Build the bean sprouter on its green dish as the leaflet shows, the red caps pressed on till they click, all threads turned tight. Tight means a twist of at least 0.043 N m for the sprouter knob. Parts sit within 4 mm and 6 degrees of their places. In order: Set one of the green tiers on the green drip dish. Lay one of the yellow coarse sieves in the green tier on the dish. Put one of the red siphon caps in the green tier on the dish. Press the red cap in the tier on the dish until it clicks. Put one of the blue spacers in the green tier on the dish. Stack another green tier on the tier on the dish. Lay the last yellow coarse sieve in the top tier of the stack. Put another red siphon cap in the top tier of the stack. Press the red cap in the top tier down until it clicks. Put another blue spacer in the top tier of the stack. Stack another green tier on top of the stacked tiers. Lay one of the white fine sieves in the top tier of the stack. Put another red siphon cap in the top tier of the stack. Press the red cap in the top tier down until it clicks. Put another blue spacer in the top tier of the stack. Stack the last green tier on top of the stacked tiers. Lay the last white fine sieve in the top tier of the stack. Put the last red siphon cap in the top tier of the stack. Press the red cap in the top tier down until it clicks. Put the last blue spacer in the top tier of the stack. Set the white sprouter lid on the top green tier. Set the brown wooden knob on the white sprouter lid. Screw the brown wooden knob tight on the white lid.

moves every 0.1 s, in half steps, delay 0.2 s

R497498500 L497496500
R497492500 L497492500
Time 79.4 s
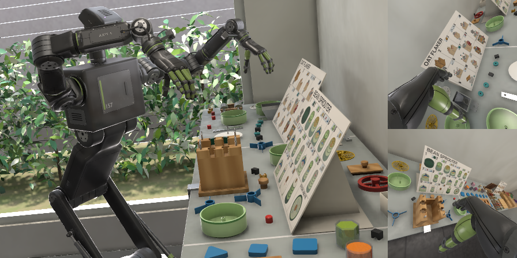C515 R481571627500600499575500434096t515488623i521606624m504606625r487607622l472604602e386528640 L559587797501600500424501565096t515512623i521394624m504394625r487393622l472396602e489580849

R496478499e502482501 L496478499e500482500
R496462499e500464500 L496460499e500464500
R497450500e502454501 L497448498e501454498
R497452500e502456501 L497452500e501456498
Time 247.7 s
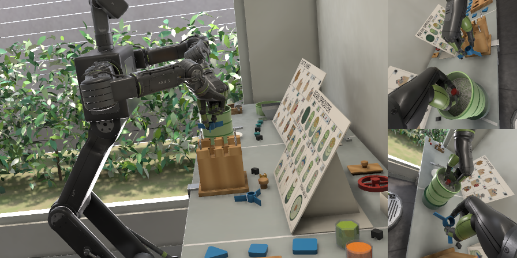C515 R503605661500600500556500583013t515526624i515563626m507545563r490543556l478542551e427557602 L508603699500600500440500580005t516468624i516440626m507456564r491460557l479460552e500554796

L498504503t500501500i501498500l500501501
Lt500503500i500496500
R499490504 L498490503t500506500i500492500m500500502r500501501
R500472510 L499466504t500508500i499493500m500499503r500502503l501501503
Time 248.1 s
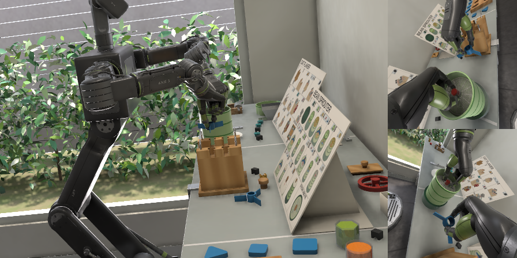C515 R503605661500600500556500583013t515526624i515563626m507545563r490543556l478542551e427557602 L508604699500600500440500580007t516469624i516438626m507456565r491460557l479460552e500555796

R499450517 L505448516t499504500m500499504r500500506l501500504
R500428526 L520450546500496500500i499499499m500500506r499499504l501501503
R503422535e529472508 L533464574500492500500m500501503r500500503l500500502
R507438556 L540492592500490500500i500501500m500500502r500500502l500500502
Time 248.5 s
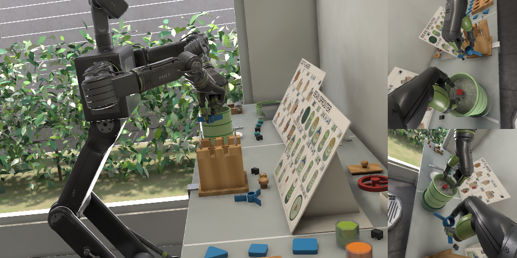C515 R503598663500600500556500583013t515526624i515563626m507545563r490543556l478542551e428556602 L509597701500600500440500580019t515476624i516430626m507455568r491461562l479461556e499552797

R511464574 L544512600500490500500m500500502r500500502l500500502
R512494585 L545524601502488501500
R513514591 L545522598500488500500r500500502l500500501e470516578
R511526590 L542522596500490500500m500501501r500499501l500500501e466512573
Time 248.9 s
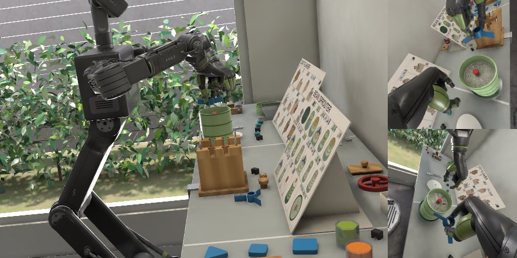C515 R506587677500600500556500583013t515526624i515563626m507545563r490543556l478542551e438551605 L519596722500600500434500575018t515476624i515431626m507456572r490460565l479461558e496552814

R509528580 L543520597500490500500e463516570
R506522561 L545520598500488500500m500500501e463514560
R504514541 L545520598500488500500
R501506518 L542522599502488501500
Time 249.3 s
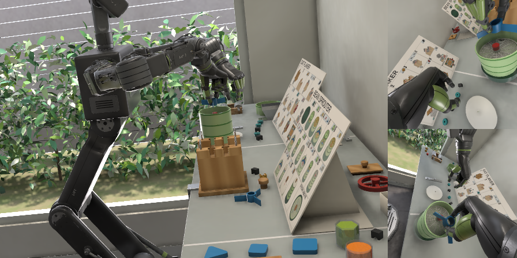C515 R508593695500600500556500583013t515526624i515563626m507545563r490543556l478542551e452548611 L529601743500600499428500569017t515476624i515431626m507457574r490460566l479461559e488556831

L543520597501490498500
L546520597501490498500
L546520597500488500500
L545520596500488500500e471508528
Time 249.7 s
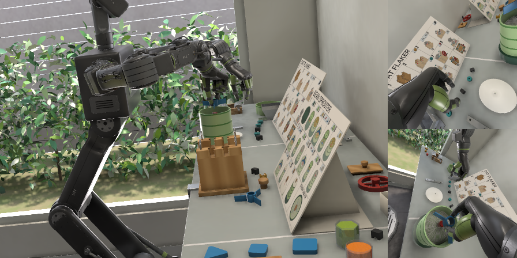C515 R509594698500600500556500583013t515526624i515563626m507545563r490543556l478542551e456548614 L540606765500600500422500563017t515476624i515431626m507456574r490460566l479461559e479559843

L543522597500488500500e474506523
L545522598501490498500e483508515
L543524597501490498500e486512512
L545518596501488498500e492506507
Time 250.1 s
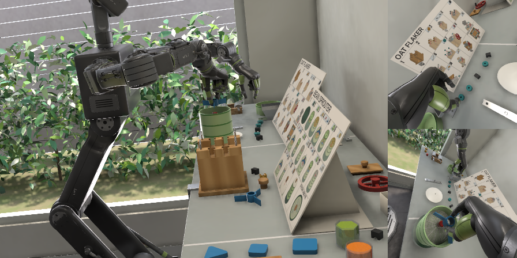C515 R509594698500600500556500583013t515526624i515563626m507545563r490543556l478542551e456547613 L550611787500600500417500555017t515476624i515431626m507456574r490460566l479461559e473561849

L543518597500488500500
L545518596500490500500
L545520596501490498500
L544520593501488498500
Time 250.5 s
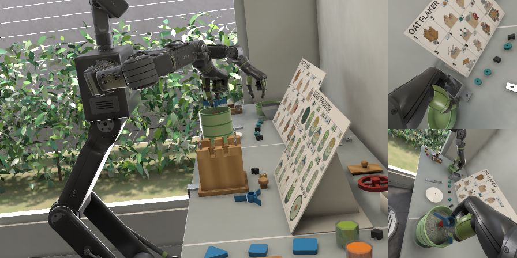C515 R509594698500600500556500583013t515526624i515563626m507545563r490543556l478542551e456549613 L560617808499600500412500548017t515476624i515431626m507456574r490460566l479461559e471563851

L540518585501490498500
L529512563501492498500
L518508542501494498500
L506500518
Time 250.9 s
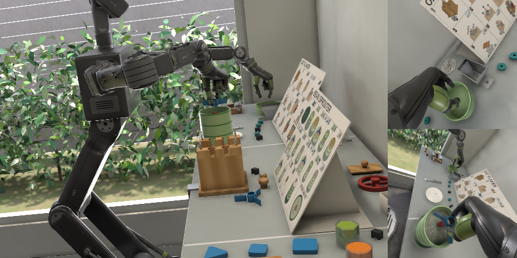C515 R509594699500600500556500583013t515526624i515563626m507545563r490543556l478542551e456548614 L570621828500600500409500542017t515476624i515431626m507456574r490460566l479461559e474567848

L499498504
hold
hold
hold
hold
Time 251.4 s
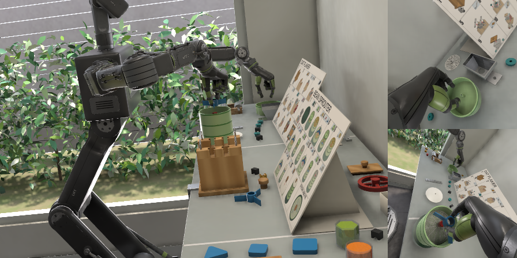C515 R509594698500600500556500583013t515526624i515563626m507545563r490543556l478542551e456548614 L572622832500600500408500540017t515476624i515431626m507456574r490460566l479461559e475568846

L498496496
L496496495
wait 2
L498496499
Lt500502501i499496500m499500502
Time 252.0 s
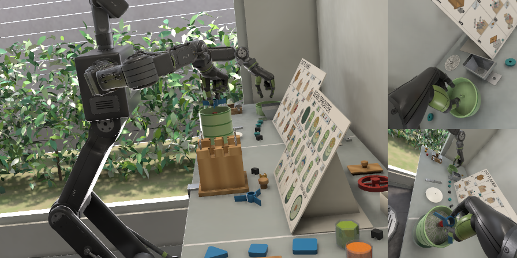C515 R509594698500600500556500583013t515526624i515563626m507545563r490543556l478542551e456548614 L572622832500600500408500540017t515476624i515431626m507456574r490460566l479461559e475568847

Lt500517502i500478499m499495514r499499505l500500502
Lt498536498i501459493m497470536r498489531l500499518
Lt499548488i504452485m497441537r496453548l496476542
Lt499542482i506462483m499421516r497416532l490435536
Lr500429509l488418504
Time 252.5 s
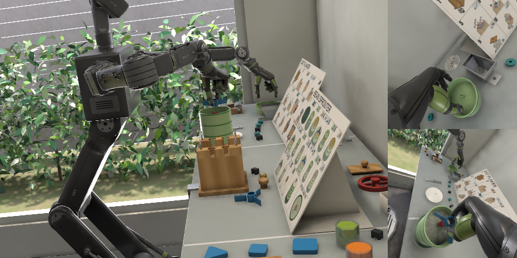C515 R509594698500600500556500583013t515526624i515563626m507545563r490543556l478542551e456548614 L572622832500600500408500540049t514493626i515409625m505449593r489459576l479462565e475568846

Lt502511491i502491494l494444486
Lm500492496r501485492l501478485
Lt502502497i500499499r500491495l502493492
Ll501495494
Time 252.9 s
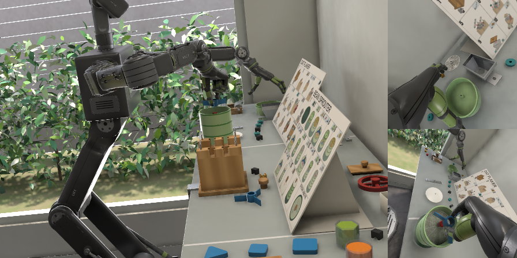C515 R509594698500600500556500583013t515526624i515563626m507545563r490543556l478542551e456548614 L572622832500600500408500540096t514535608i521370608m504371609r488377609l468381590e475568846

hold
hold
R496520499e502500501 L496520499t500496505i500506505m500505505r500506505l502505505
R493540499 L496542499l501504505
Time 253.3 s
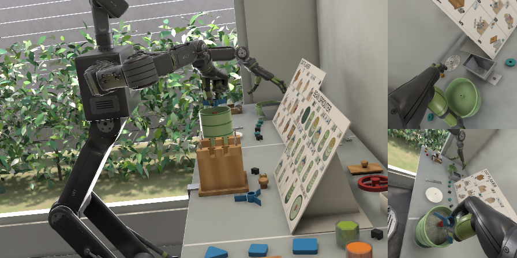C515 R509594698500600500556500583013t515526624i515563626m507545563r490543556l478542551e456548614 L572622832500600500408500540096t515536606i521370607m504370608r488369605l469375584e475568846

R494546501 L497550498i500506505m500506505r500506505l501503504
R498546499 L498546499t500497502r500502502
R498536499 L498536499t500500499m500502500
R497522498 L496522499t500496502i500503502m500502501l500501501
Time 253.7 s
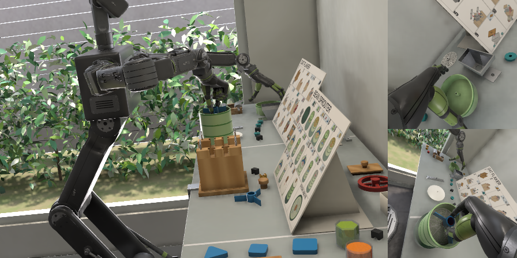C515 R508602699500600500556500583013t515526624i515563626m507545563r490543556l478542551e456550613 L572631831500600500408500540096t515532611i521376612m504376614r488376610l471379589e476571845

R496508499 L496508499t500499501i500501500m500501500
L498500499500500500500t500498502i500502501m500501501
L498496499t500496502i500502501m500502500e506494495
R498500499 Lt500501499i500499499m500499500
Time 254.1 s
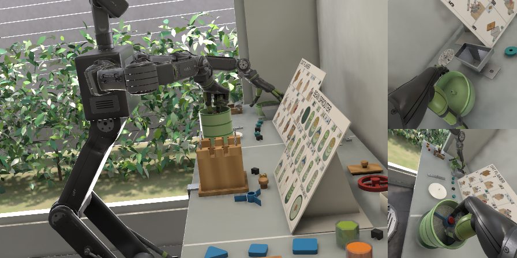C515 R508607699500600500556500583013t515526624i515563626m507545563r490543556l478542551e456553613 L571636832500600500408500540096t515529613i521379614m504378614r488376611l471381590e476574845

Lt500501500i500497499
Lt499503499
hold
Rt500507499i501493499 Lt500496502i500507505m500505504r500506504l501504504
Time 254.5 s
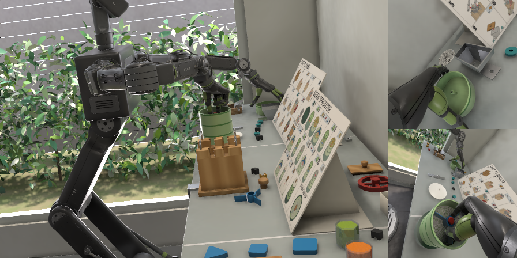C515 R508607699500600500556500583013t515526624i515563626m507545563r490543556l478542551e456553613 L572636832500600500408500540096t515529613i521377613m504377615r488376611l471381590e476573844

Rt499500500i500499500
Rt500498500i500502500 Li500507505m500506504r500506504l501504504
Rt500496500i500504500 Lt500498501i500507504m500506503r500505503l500505504
Rt500490499i500512499m500500502r500499502l500499501 Lt500498501i500507504m500505503r500505503l500505504
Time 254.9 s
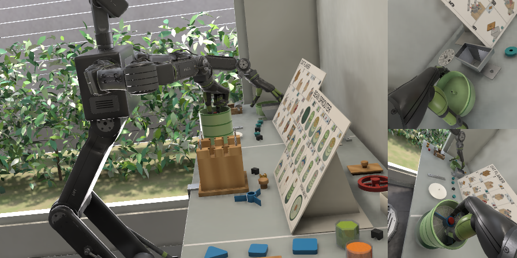C515 R508607699500600500556500583015t515525625i515564626m507545563r490543556l478542551e456553613 L571636832500600500408500540096t515526615i521383618m504381618r488381614l472384593e476573844

R498498499t500489499i500513499m500497504r500500504l500499504 Lt500497502i500502500m500505503r500504503l500505504
Rt500495500i500509500m500499506r500499504l500499503 Lt500496503m500504503r500504503l500505504
Ri500503500m500500506r500499503l501499505 Lt500496503m500505503r499504503l500505503
Rm499500506r500497504l501499504 Lt500496503i500497499m500505503r499505503l500507505
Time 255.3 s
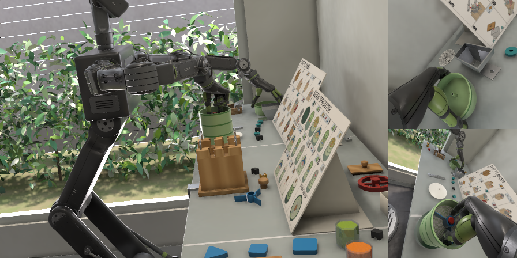C515 R508607699500600500556500583030t515515624i515576625m507543566r490543559l478540554e456553613 L572636832500600500408500540096t515523617i521388620m504388622r488387618l472390598e476573844

Rt500501500m499500505r500498504l501499504 Lt500496502i500497499m500505502r500506502
Rt500501500l500500502 Lt500496501i500499500m500501500r500502501l500500501
Rr500500502 Lt500492502i500502501m500502500
Rm500500501r500500502l500500501 Lt500489503i500505502m500504500
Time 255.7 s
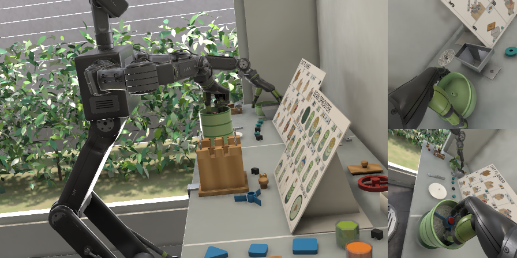C515 R508607699500600500556500583029t515516624i515577625m506543573r490540564l479539559e456553613 L572636832500600500408500540096t515520619i521385619m504391625r487393621l472397603e476573844

Lt499492502m500506500
R498484499 Lt499493502i500505502m500510502r500503501
R497460498 Lr500504501
R499440479 Lm501510502
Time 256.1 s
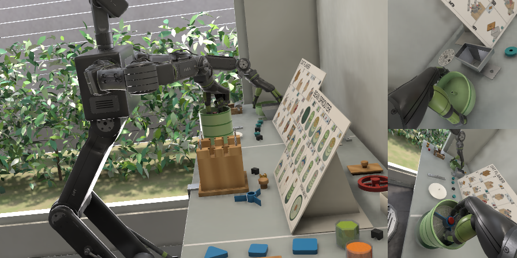C515 R508607699500600500556500583029t515516624i515578625m506543574r490540566l478539560e456553613 L571636832500600500408500540096t516514621i521387620m504388623r487391621l472397603e476573844

R501432450 Lt498494502
R503446421
R506472401e439502470
R508492389
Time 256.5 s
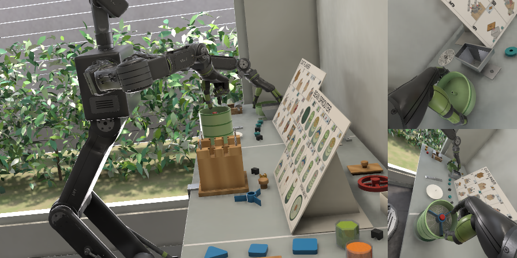C515 R509594691500600500556500583029t515516624i515578625m506543574r490540566l479539560e452550611 L572636832500600500408500540096t516515621i521388620m504389624r487392621l472397603e476573844

R508498392
R506500408
R504500432
R501498460 Lt497493501i500503501r501503501
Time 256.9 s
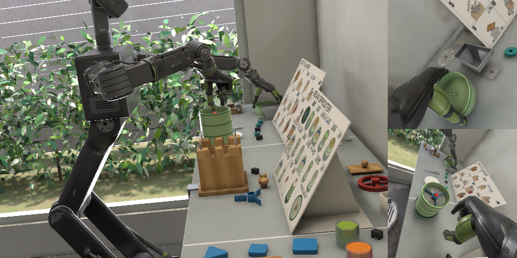C515 R511593668500600501556499583029t515516624i515578625m506543574r490540566l479539560e439552605 L571635831500600500408500540096t515516621i521388620m504389624r487393621l472397603e477573844

R499498484
L497490500
L498470499
L500442500
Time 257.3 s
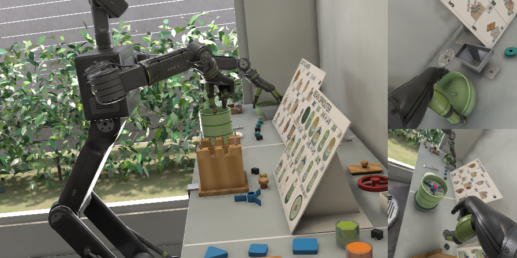C515 R511593660500600500556500583029t515516624i515578625m506543574r490540566l479539560e435554604 L571636831500600500408500540096t515514621i521388620m504389624r488392621l472397603e476573844

L498416499
L496400499
L496392495e498452506
L489398479
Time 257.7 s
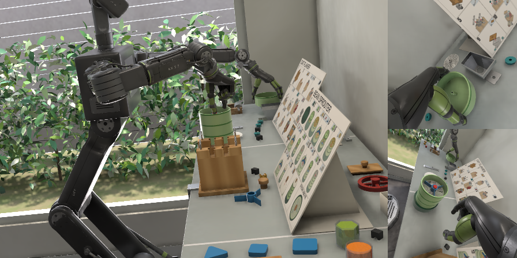C515 R512593661500600500556500583029t515516624i515578625m506543574r490540566l479539560e435554604 L571622831500600500408500540096t515514621i521388620m504389624r488392621l472397603e475569846

L475412450t498495501r500505501
L464438426
L456464410
L452480402m501511502r500504501
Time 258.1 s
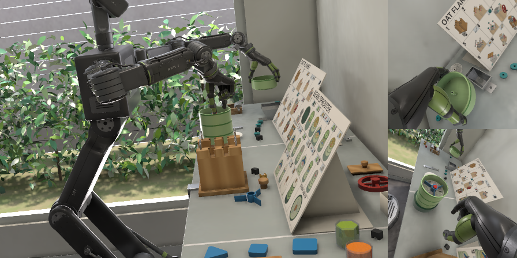C515 R512593661500600500556500583029t515516624i515578625m506543574r490540566l479539560e435553604 L568602824500600500408500540096t515515621i521388620m504389624r487392621l472397603e473559849

L451486401e500484500
L451486401
L451486401
L451486401
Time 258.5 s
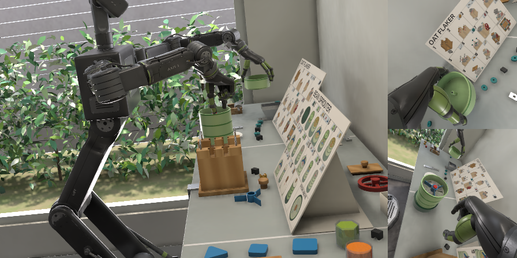C515 R511593661500600500556500583029t515516624i515578625m506543574r490540566l479539560e435553604 L558598803500600500408500540096t515515621i521388620m504389624r487393621l472397603e471556851

L452484402
L452484402e531486471
L452484402e533478465
L452486402499500502500e536482460
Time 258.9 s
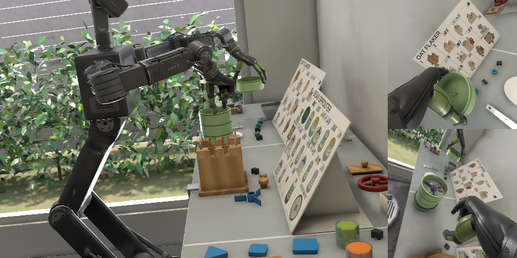C515 R511593661500600500556500583029t515516624i515578625m506543574r490540566l479539560e435553604 L548595781501600500408500540096t515515621i521388620m504389624r487393621l472397603e474554848

L451486403e541484451
L452484402
L451488403
L451486403
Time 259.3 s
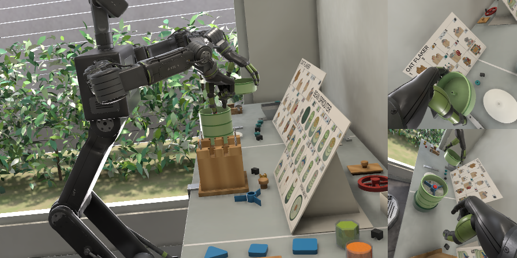C515 R511593660500600500556500583029t515516624i515578625m506543574r490540566l479539560e435553604 L537592759500600500408500540096t515515621i521388620m504389624r487393621l472397603e481550840

L451484403
L452484402e537476417
L452484402
L453486405
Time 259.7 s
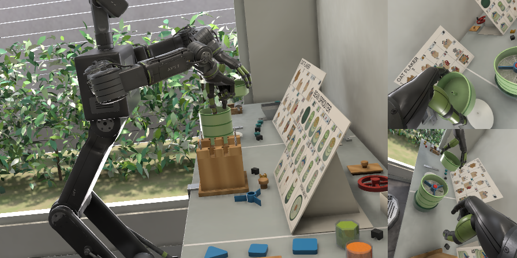C515 R511593660500600500556500583029t515516624i515578625m506543574r490540566l479539560e435553604 L527590737500600500408500540096t515515621i521388620m504389624r487393621l472397603e490547825

L453486405500500500500
L451484406
L452484409e506478401
L459488422e500478416
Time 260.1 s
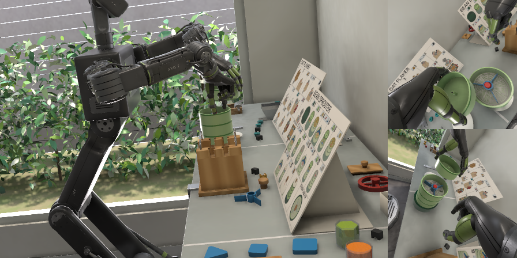C515 R511593660500600500556500583029t515516624i515578625m506543574r490540566l479539560e435553604 L517587715500600500408500540096t515515621i521388620m504389624r487393621l472397603e497542805

L470490444e498488438
L482492468
L493496489
hold
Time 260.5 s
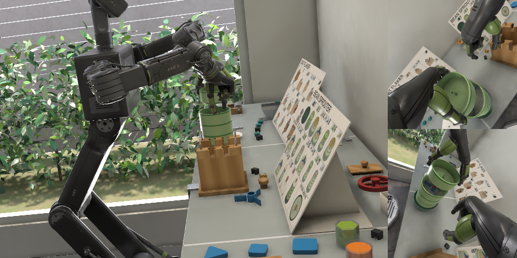C515 R511593660500600500556500583029t515516624i515578625m506543574r490540566l479539560e435553604 L510585700500600500408500540096t515515621i521388620m504389624r487393621l472397603e497538787

L498498503
hold
hold
hold
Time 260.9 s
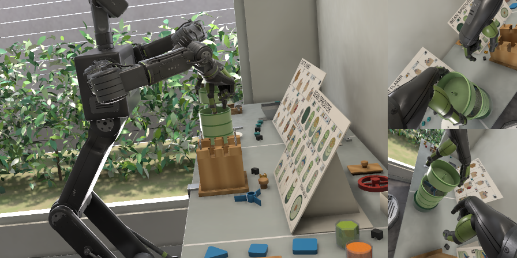C515 R512593661500600500556500583029t515516624i515578625m506543574r490540566l479539560e435553604 L509585698500600500408500540096t515515621i521388620m504389624r487393621l472397603e497538785

R498496503 L498498506
hold
hold
R498498503
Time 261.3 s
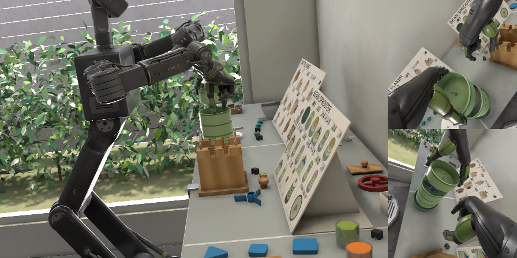C515 R511593660500600500556500583029t515516624i515578625m506543574r490540566l479539560e435553604 L509585698500600500408500540096t515515621i521388620m504389624r487393621l472397603e497538785

R498498503
Lt499494501i499503501r501504501
hold
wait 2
L490514500t497493502i499504502
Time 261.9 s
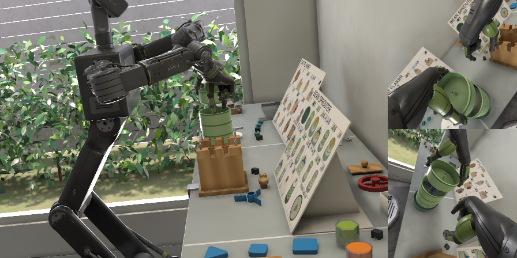C515 R511593661500600500556500583029t515516624i515578625m506543574r490540566l479539560e435553604 L509585698500600500408500540096t516515621i521388620m504389624r487393621l472397603e497538786

L485532496i499505502m501512502
L487534497t497492502
L494528501m501511502r500505502
L498522503r500504501
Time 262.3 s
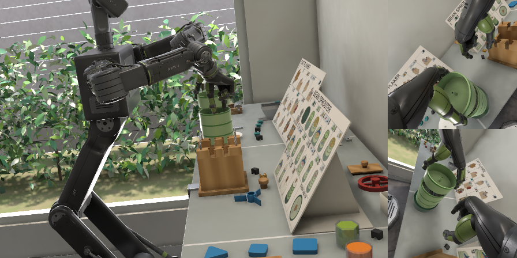C515 R511593661500600500556500583029t515516624i515578625m506543574r490540566l479539560e435553604 L507590698500600500408500540096t516516621i521389620m504390624r488393621l472397603e498540785

L498518503r501505501
L499510502
L499504502
hold
